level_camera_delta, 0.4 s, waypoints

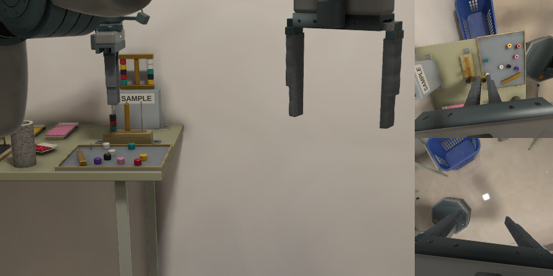R 181 207 948, 0 100 0, 80 0 -60, 128. L -236 317 1661, 0 100 -1, -7 -1 -100, 16. Camera 1244, -1 25 97, 100 2 0

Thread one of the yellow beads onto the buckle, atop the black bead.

R500500500 L486489561501500501494
